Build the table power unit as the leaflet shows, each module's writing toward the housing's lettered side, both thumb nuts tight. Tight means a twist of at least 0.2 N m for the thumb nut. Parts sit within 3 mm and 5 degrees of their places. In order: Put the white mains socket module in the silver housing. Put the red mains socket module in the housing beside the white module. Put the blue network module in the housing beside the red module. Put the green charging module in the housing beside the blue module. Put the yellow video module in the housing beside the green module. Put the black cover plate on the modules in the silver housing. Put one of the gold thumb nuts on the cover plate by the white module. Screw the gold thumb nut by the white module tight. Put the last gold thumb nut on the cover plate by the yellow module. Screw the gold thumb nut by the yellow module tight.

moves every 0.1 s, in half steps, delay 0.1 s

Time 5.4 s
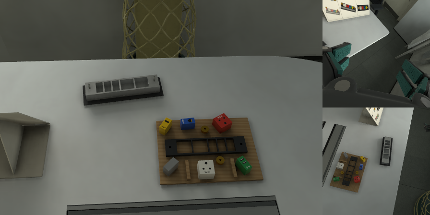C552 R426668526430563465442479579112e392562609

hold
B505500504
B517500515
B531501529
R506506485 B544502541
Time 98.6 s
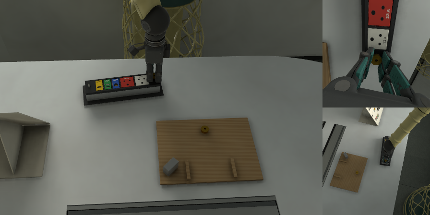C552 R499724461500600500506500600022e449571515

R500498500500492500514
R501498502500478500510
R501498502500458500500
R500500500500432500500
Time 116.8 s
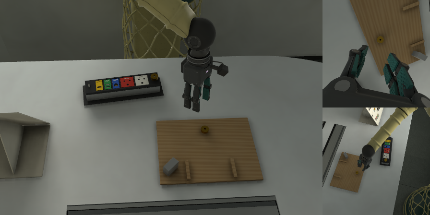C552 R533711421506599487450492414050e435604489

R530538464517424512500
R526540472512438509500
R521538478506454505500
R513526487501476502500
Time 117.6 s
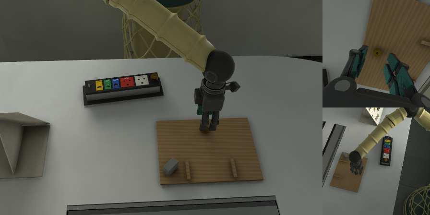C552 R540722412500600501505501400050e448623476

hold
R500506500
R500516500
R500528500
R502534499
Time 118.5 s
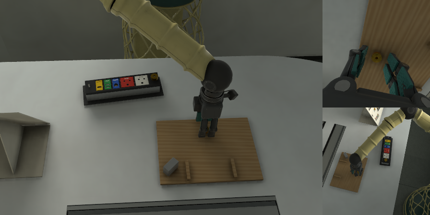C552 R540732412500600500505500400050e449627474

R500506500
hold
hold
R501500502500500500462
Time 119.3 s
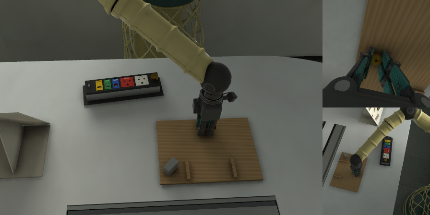C552 R540734412500600500505500400022e449628474

R500490500
R498478501500498500500
R498458501499494498500e493474511
R495438504494488499500e482464516
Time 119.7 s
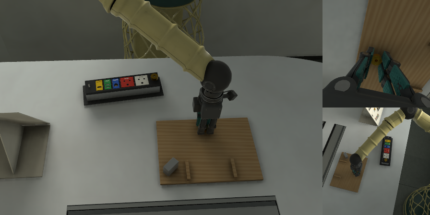C552 R540729412501600499507499400022e448626475

R479426509486476498500e452456527
R458424517476464496500e421450538
R428430525465452497500
R404442536459444499500
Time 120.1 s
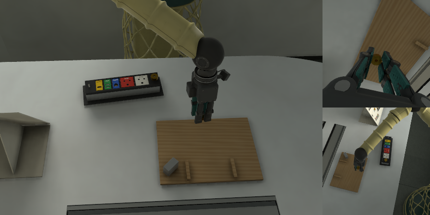C552 R533716414504599486526486405022e438618480

R387460544461442508500
R381476549465442514500
R377488550476442524500
R374494549486442531500
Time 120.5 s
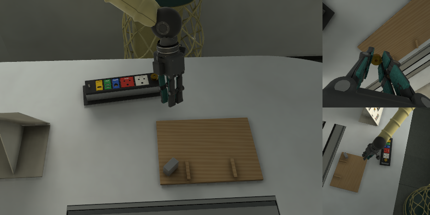C552 R509708424510592462565465433022e408611496

R374498549496442534500
R372502551503444536500
R375504551514444535500
R377508550524444532500
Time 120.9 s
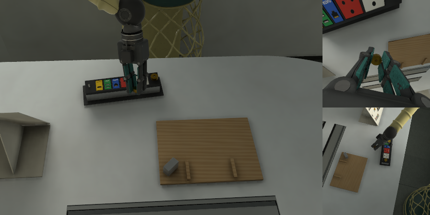C552 R482708435506592462593481469022e383616512

R381514549534444527500
R385520548540446522500
R398524541539450515500
R414530536533456510500
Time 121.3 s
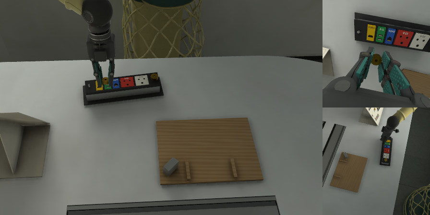C552 R457711445501599485600500508022e366626525

R435532527522468506500
R453530521515478503500
R471522512
R486514505504496502500
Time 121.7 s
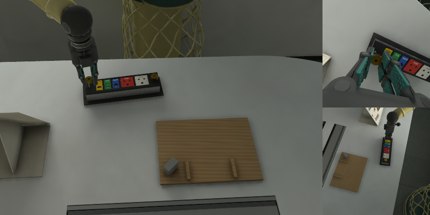C552 R444718451501600500595500530022e358636530

R496506501
hold
hold
R501500502
R502502503497500500500
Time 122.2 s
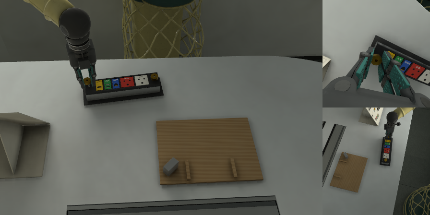C552 R443719451500600501595500531022e358637531

R506504505
R506506505
R505508504
R503508500
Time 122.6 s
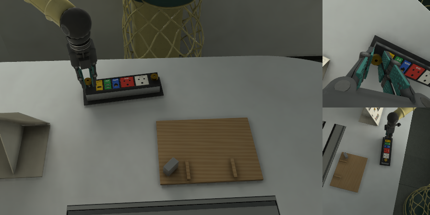C552 R444721451500600500595500531022e357638531

R501508502
R501508502
R501508502
hold
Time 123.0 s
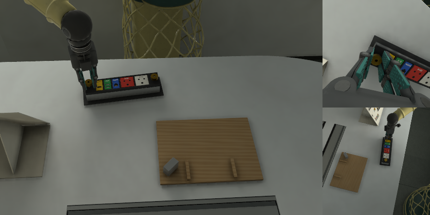C552 R444723451500600500595500531022e357638531

hold
hold
R501500502500528500500
R501500502500558500500
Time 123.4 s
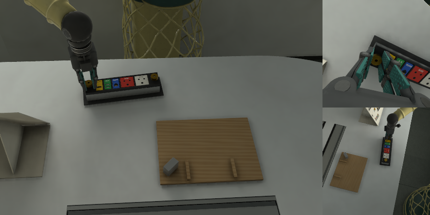C552 R444723451500600500596500529022e358638531

R501498502499580498500e500498503
R501498502499594498500
R501498502499602498500
R501498502499604498500
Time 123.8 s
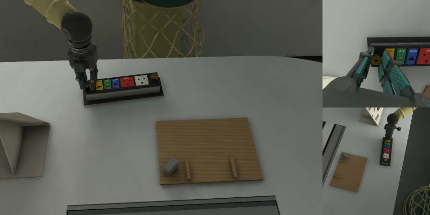C552 R444724451500600499597500477022e358637531

R501498502499604498500
R501498502499606498500e502498499
R501498502499606498500
R501498502499604498500
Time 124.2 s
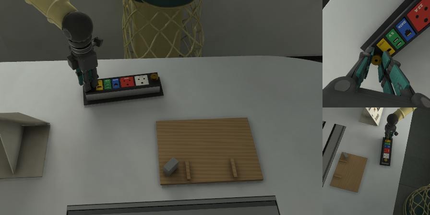C552 R444724451499600500553500415022e359635530

R501498502499604498500
R501498502499604498500
R501498502499604498500
R501496502499604498500
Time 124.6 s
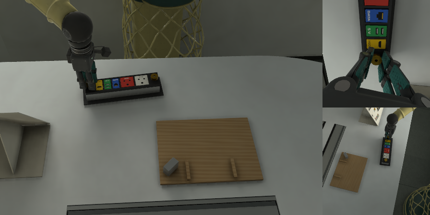C552 R444724451500600500479500402022e360633530

R501496502499604498500
R501496502499604498500
R501496502499604498500
R501496502499604498500
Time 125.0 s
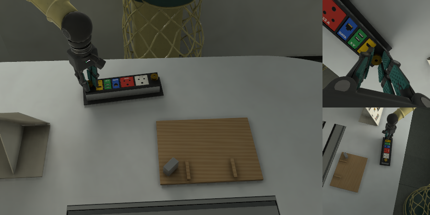C552 R444724451500600500416500445022e361629530

R501496502499604498500
R501496502499604498500
R501496502499604498500
R501496502499604498500
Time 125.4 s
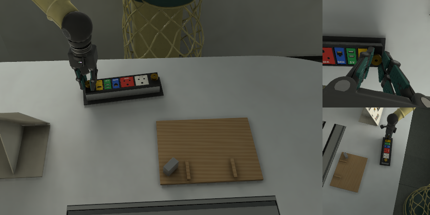C552 R444724451500600499402500519022e363624530

R501496502499604498500
R501496502499604498500
R501496502499604498500e514474502
R501496502499606498500
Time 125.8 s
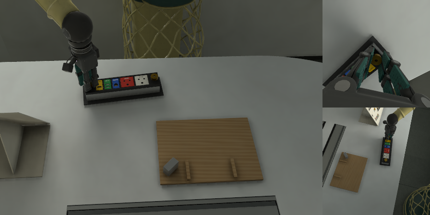C552 R444724451500600500443500582022e367617530

R501496502499608498500
R501496502499604498500
R501496502499598498500
R501496502500564500500
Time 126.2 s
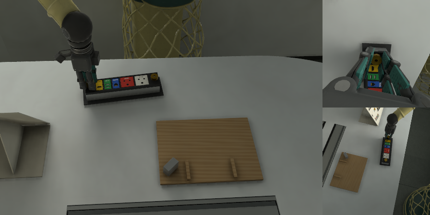C552 R444724451500600500527500596022e373608530

R501496502500526500500
hold
hold
R501498502
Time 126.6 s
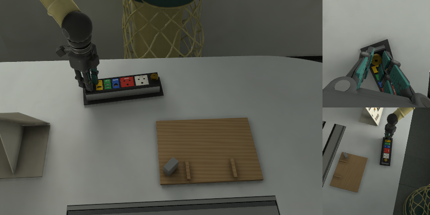C552 R444724451500600500546500589022e374606530

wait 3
R501498502500498500514
R501498502500484500510
R501496502500466500500
R500498500500440500500
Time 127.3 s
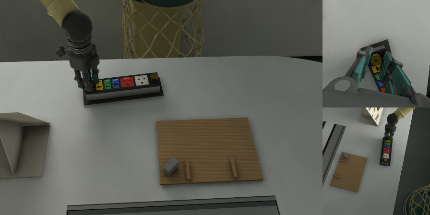C552 R444724451500600500538500592032e373608530

R500498500500418503500
R500500500500404503500
R503500500501396502500
R501500502500392500500e474544502
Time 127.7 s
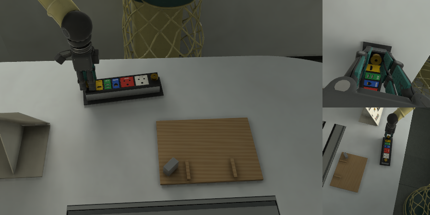C552 R444723451500600499487501599032e370613530

R501498502500392500500
R501500502500392503500
R503500500500392503500
R503500500501394502500e477542503
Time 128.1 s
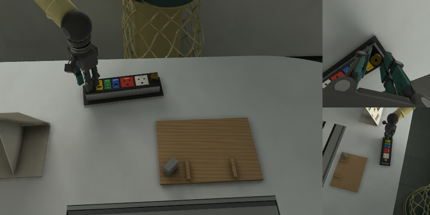C552 R444723451500600499419500559032e365620530

R503500500500394500500e461586502
R501500502500394500500e461588505
R497502500500396500500
R500500500501398502500
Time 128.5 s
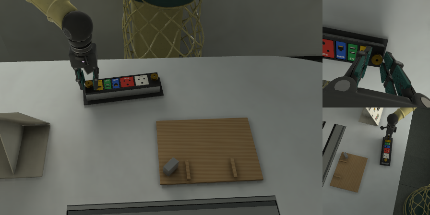C552 R444723451500600499401500484032e359635531

R507496502500398503500
R508496504500396503500
R505498504500396500500
R503500500500398500500
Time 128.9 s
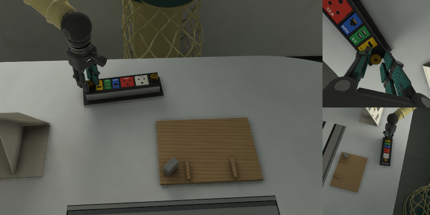C552 R444723451500600499440500420032e358637530

R500500500501398502500e493518501
R497502500500398503500
R497502500500396500500
R501498502500398500500
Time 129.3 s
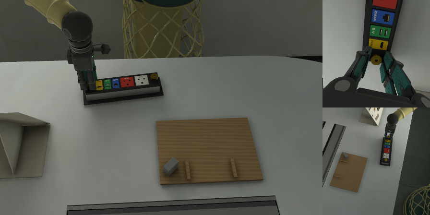C552 R444724451500600499512499401032e357640531

R504496502500398503500
R506498501500398503500
R503500500501398502500
R500500500501396502500
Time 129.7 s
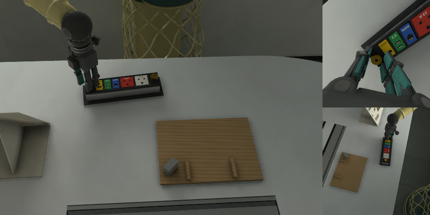C552 R444723451500600499577500436032e357641531

R498500501500398500500
R501498502500398500500
R504498502498398501500
R504498502500402503500
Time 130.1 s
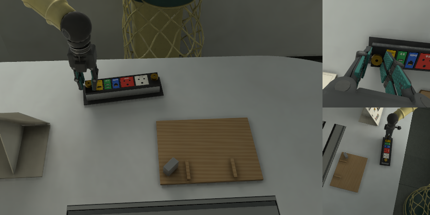C552 R443724451501600500600499507032e356643531

R501500502501412502500
R500500500500446500500
hold
hold
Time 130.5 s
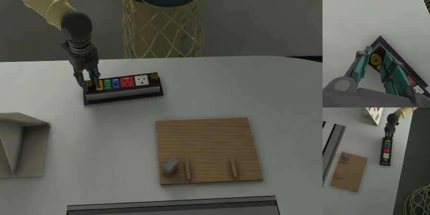C552 R444724451500600500578500562032e356644531

R503498500
hold
hold
R501498502500514500480
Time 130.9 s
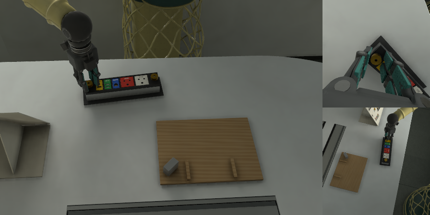C552 R444723451500600499578500563032e356644531

R501498502500534500500
R501498502500560500500
R501500502500582500500
R501500502500596500500
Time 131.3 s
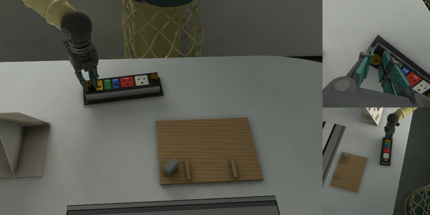C552 R444723451500600499594500534022e356643531

R501500502499600498500
R501500502499602498500e500504500
R501500502500604497500
R501498502500604497500
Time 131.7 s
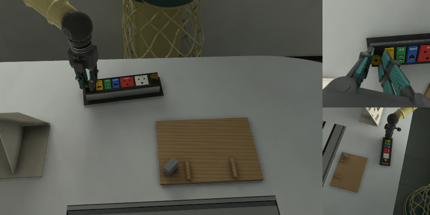C552 R444723451500600499596500471022e357642531

R501498502499602498500
R501498502499602498500
R501498502499602498500
R501498502499602498500
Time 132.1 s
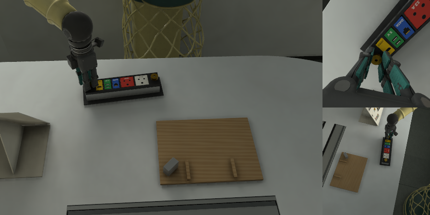C552 R444723451500600500540500408022e357640530

R501498502499602498500
R501498502499602498500
R501498502499602498500
R501498502499604498500
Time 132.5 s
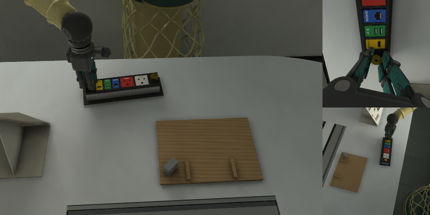C552 R444723451500600500475500403022e358639530

R501498502499604498500
R501498502499602498500
R501498502499602498500
R501498502499602498500
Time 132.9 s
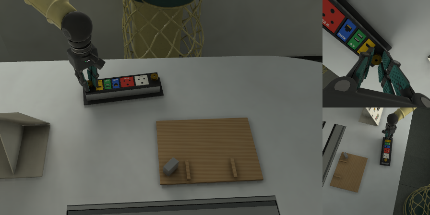C552 R444724451500600499410500456022e358636531

R501498502499604498500e503494500
R501498502500604497500
R501498502500602497500
R501498502499602498500
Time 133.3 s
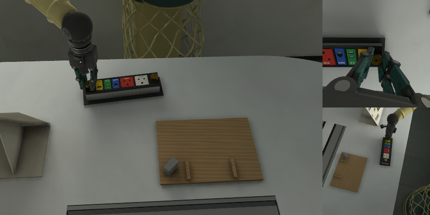C552 R444724451500600499402500522022e359634531

R501498502499602498500
R501498502499602498500
R501498502499602498500e504486502
R501498502499604498500
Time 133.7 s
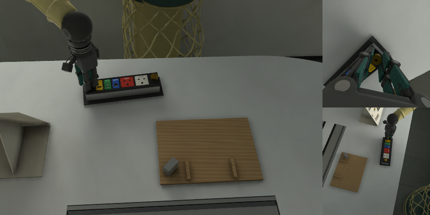C552 R444724451500600500444500583022e360631531

R501498502499604498500
R501498502499598498500e506486501
R501498502499592498500
R501498502500568500500
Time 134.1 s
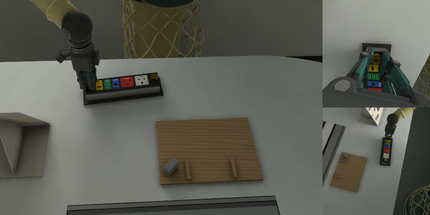C552 R444724451500600499516500599022e362627531

R501498502500532500500
hold
hold
R501498502500484500515
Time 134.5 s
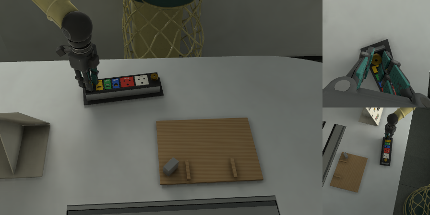C552 R444724451500600499546500589022e363625530

R501498502500464500510
R501498502500440500500
R501498502501418502500e487530500
R503500500500404503500e473568501
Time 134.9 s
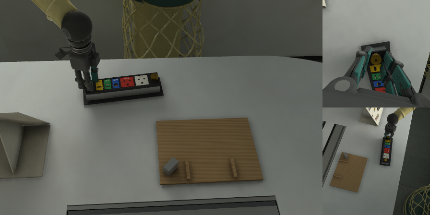C552 R444723451500600499522500598032e362627531

R502500499498400501500e471578502
R498500501500398500500
R500498500501398502500
R503498500500398503500
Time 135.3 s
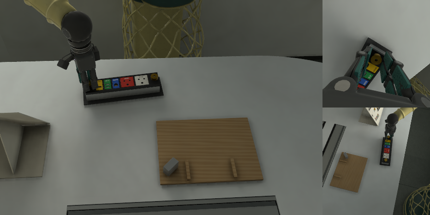C552 R444724451500600499451501587032e357639531

R506498501498398501500e496514501
R504498502500398500500
R501500502501398502500
R500500500501398502500
